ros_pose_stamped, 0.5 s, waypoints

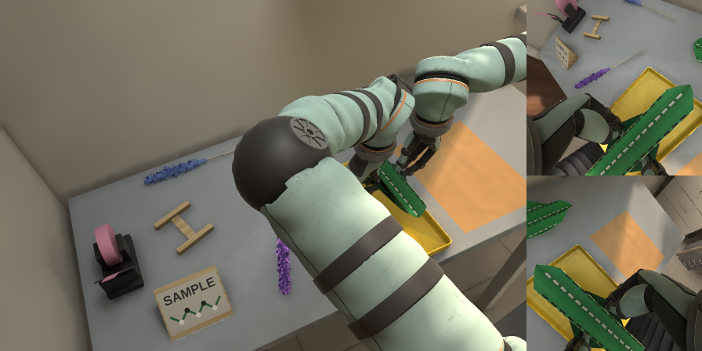R 471 -36 941, 8 58 -81, -11 -81 -58, 0, tips 12 37 104, 17 43 106, 4 44 105. L 476 22 940, -7 -58 -81, -11 -81 58, 0, tips 13 -37 104, 18 -43 106, 4 -44 105. Base. Camera 139 402 1569, 57 -27 -77, -51 -85 -8
right_pose: {position: {x: 0.4709, y: -0.0362, z: 0.9409}, orientation: {x: -0.950, y: 0.065, z: -0.022, w: 0.304}}
right_gripper: {position: 0.0000}
right_thumb: {thumb_x: 0.0124, thumb_y: 0.0366, thumb_z: 0.1040}
right_index: {index_x: 0.0170, index_y: 0.0433, index_z: 0.1058}
right_middle: {middle_x: 0.0043, middle_y: 0.0445, middle_z: 0.1051}
left_pose: {position: {x: 0.4760, y: 0.0217, z: 0.9395}, orientation: {x: 0.950, y: -0.065, z: -0.016, w: 0.305}}
left_gripper: {position: 0.0000}
left_thumb: {thumb_x: 0.0130, thumb_y: -0.0365, thumb_z: 0.1037}
left_index: {index_x: 0.0180, index_y: -0.0432, index_z: 0.1058}
left_middle: {middle_x: 0.0039, middle_y: -0.0444, middle_z: 0.1047}
base: {forward: 0.0000, left: 0.0000, turn_left: 0.000}

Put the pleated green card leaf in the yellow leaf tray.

right_pose: {position: {x: 0.4696, y: -0.0340, z: 0.9235}, orientation: {x: -0.949, y: 0.063, z: -0.021, w: 0.307}}
right_thumb: {thumb_x: 0.0183, thumb_y: 0.0646, thumb_z: 0.0880}
right_index: {index_x: 0.0160, index_y: 0.0213, index_z: 0.0945}
right_middle: {middle_x: 0.0041, middle_y: 0.0314, middle_z: 0.0972}
left_pose: {position: {x: 0.4739, y: 0.0188, z: 0.9221}, orientation: {x: 0.949, y: -0.066, z: -0.018, w: 0.307}}
left_thumb: {thumb_x: 0.0168, thumb_y: -0.0627, thumb_z: 0.0896}
left_index: {index_x: 0.0148, index_y: -0.0183, index_z: 0.0918}
left_middle: {middle_x: 0.0042, middle_y: -0.0346, middle_z: 0.0989}
base: {forward: 0.0000, left: 0.0001, turn_left: 0.000}
